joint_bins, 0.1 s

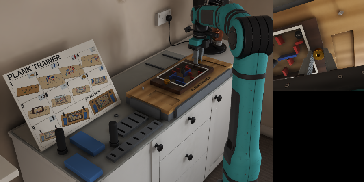R joints 20 3 102 0 74 138, 644 -206 106, 0 0 -100, 39 -92 0, 26. Camera -563 661 792, 79 -35 -50, -42 -91 -3

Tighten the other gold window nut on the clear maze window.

128 128 128 129 127 149 95
